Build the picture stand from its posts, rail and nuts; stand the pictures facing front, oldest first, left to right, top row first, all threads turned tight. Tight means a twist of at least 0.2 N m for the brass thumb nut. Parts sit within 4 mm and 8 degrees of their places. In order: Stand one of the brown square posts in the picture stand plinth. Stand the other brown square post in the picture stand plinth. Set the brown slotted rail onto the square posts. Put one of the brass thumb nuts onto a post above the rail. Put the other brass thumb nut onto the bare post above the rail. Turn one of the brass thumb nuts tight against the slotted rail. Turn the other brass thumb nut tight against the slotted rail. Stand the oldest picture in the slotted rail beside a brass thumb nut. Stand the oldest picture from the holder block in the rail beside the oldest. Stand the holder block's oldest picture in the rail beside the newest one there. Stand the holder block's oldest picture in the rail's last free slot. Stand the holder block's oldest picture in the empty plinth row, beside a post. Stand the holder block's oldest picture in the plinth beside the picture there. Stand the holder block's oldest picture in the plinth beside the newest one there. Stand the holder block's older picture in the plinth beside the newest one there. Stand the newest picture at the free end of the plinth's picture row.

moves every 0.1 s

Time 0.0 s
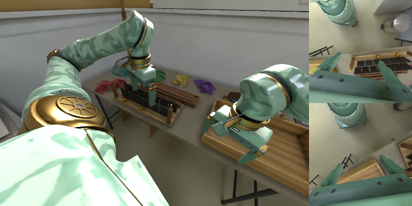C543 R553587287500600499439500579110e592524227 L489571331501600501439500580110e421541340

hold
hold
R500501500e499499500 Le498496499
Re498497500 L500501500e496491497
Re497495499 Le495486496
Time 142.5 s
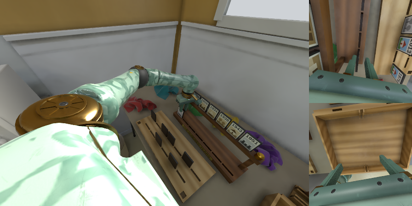C543 R611611201500600500562500421110e598542131 L548633371501600501404501474026e482559349

L488483478499541500500
L486489475500547500500
L486492474500549500500
L486496474499550501500
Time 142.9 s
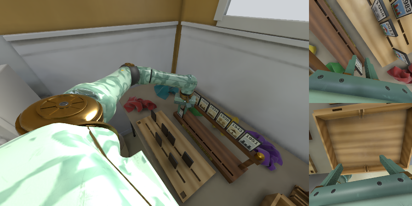C543 R611611201500600500562500421110e598542131 L543628360501600501408501540026e473557351

L486500474499549501500e486499501
L486504474499549500500
L486506474500549500500
L486507474500549500500
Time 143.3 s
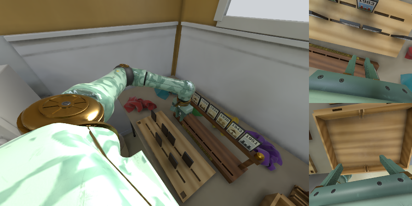C543 R611612201500600500562500421110e598543131 L537630350501600501457500590026e467558351

L486507475499549501500
L486507475499549501500
L485507475500549500500
L485506474499549500500
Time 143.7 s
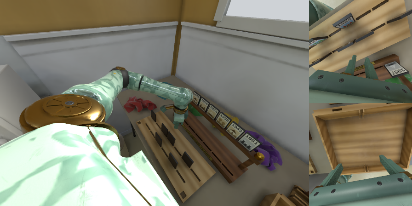C543 R611612201500600500562500421110e598543131 L531633339500600501527499596026e462561351

L486506474499549500500
L487506476499547500500
L489506478500542500500
L491504484500531500500
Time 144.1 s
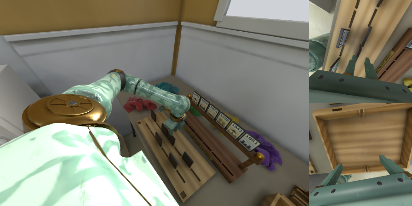C543 R611612201500600500562500421110e598542131 L526636330500600501579500561026e459563350

L494503490499519500500
L497501496499509500500
hold
hold
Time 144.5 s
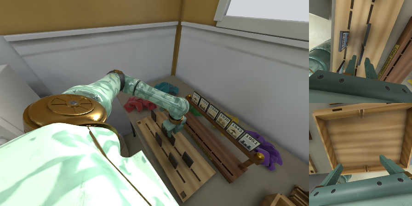C543 R611612201500600500562500421110e598542131 L525637328500600500586500551026e458564350

hold
hold
hold
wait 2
L500503499
